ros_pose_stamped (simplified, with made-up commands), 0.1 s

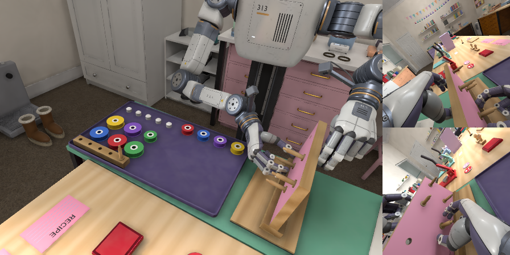R 548 172 86, 15 98 -14, 95 -18 -25, 45, tips 15 17 124, 24 77 125, 6 78 125, -10 40 64, -21 41 57. L 587 237 162, 28 -16 -95, -96 4 -29, 47, tips 15 -16 124, 24 -78 126, 7 -77 125, -10 -40 66, -21 -39 59. Base. Camera 1086 122 535, -73 -31 -60, -43 90 6
right_pose: {position: {x: 0.5482, y: 0.1721, z: 0.0855}, orientation: {x: -0.630, y: -0.416, z: -0.439, w: 0.486}}
right_gripper: {position: 0.0453}
right_thumb: {thumb_x: 0.0150, thumb_y: 0.0168, thumb_z: 0.1241}
right_index: {index_x: 0.0237, index_y: 0.0767, index_z: 0.1255}
right_middle: {middle_x: 0.0065, middle_y: 0.0775, middle_z: 0.1251}
right_ring: {ring_x: -0.0097, ring_y: 0.0396, ring_z: 0.0638}
right_little: {little_x: -0.0214, little_y: 0.0405, little_z: 0.0571}
left_pose: {position: {x: 0.5872, y: 0.2367, z: 0.1625}, orientation: {x: -0.674, y: 0.721, z: -0.154, w: 0.049}}
left_gripper: {position: 0.0466}
left_thumb: {thumb_x: 0.0149, thumb_y: -0.0161, thumb_z: 0.1242}
left_index: {index_x: 0.0240, index_y: -0.0778, index_z: 0.1257}
left_middle: {middle_x: 0.0068, middle_y: -0.0774, middle_z: 0.1248}
left_ring: {ring_x: -0.0099, ring_y: -0.0402, ring_z: 0.0659}
left_little: {little_x: -0.0213, little_y: -0.0390, little_z: 0.0592}
base: {forward: 0.0000, left: 0.0000, turn_left: 0.000}

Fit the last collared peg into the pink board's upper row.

right_pose: {position: {x: 0.5482, y: 0.1719, z: 0.0855}, orientation: {x: -0.630, y: -0.416, z: -0.440, w: 0.486}}
right_gripper: {position: 0.0454}
right_thumb: {thumb_x: 0.0150, thumb_y: 0.0167, thumb_z: 0.1242}
right_index: {index_x: 0.0237, index_y: 0.0776, index_z: 0.1257}
right_middle: {middle_x: 0.0065, middle_y: 0.0771, middle_z: 0.1253}
right_ring: {ring_x: -0.0098, ring_y: 0.0400, ring_z: 0.0651}
right_little: {little_x: -0.0215, little_y: 0.0395, little_z: 0.0589}
left_pose: {position: {x: 0.5871, y: 0.2364, z: 0.1624}, orientation: {x: -0.674, y: 0.721, z: -0.154, w: 0.049}}
left_gripper: {position: 0.0461}
left_thumb: {thumb_x: 0.0151, thumb_y: -0.0154, thumb_z: 0.1246}
left_index: {index_x: 0.0240, index_y: -0.0768, index_z: 0.1257}
left_middle: {middle_x: 0.0069, middle_y: -0.0773, middle_z: 0.1248}
left_ring: {ring_x: -0.0099, ring_y: -0.0398, ring_z: 0.0662}
left_little: {little_x: -0.0211, little_y: -0.0391, little_z: 0.0585}
base: {forward: 0.0000, left: 0.0002, turn_left: 0.000}
